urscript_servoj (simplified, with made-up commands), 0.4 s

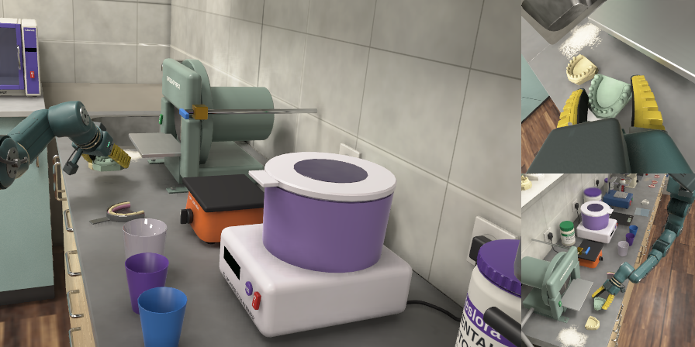R joints 19 -4 55 44 -16 -47 21, 533 -291 52, 64 -43 -63, -55 -83 0, 71. Torso joints 340. Base. Camera -839 -135 493, 87 -37 -32, -36 -93 8
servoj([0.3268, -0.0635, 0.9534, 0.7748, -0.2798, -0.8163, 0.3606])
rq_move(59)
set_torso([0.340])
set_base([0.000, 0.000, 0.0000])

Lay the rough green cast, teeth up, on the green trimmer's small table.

servoj([0.2697, -0.0166, 1.0209, 0.8093, -0.4410, -1.0371, 0.5640])
rq_move(86)
